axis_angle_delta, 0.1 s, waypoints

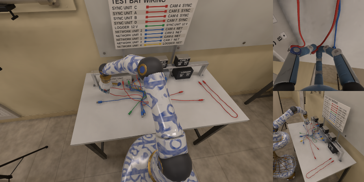R 594 293 866, 19 19 -96, -81 58 -5, 4, tips 0 -15 146, 5 5 145, -6 6 144. Base. Head -8 50. Camera 16 140 1525, 64 -9 -77, -14 -99 0

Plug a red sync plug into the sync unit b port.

position: 0.7 -2.1 0.0; rotation: 0.00 0.00 -1.00 15.0; gripper: 0.3; thumb: 0.0 1.8 -0.9; index: -1.8 -1.3 -1.4; middle: 1.7 -1.2 -1.3
head: -0.4 0.0
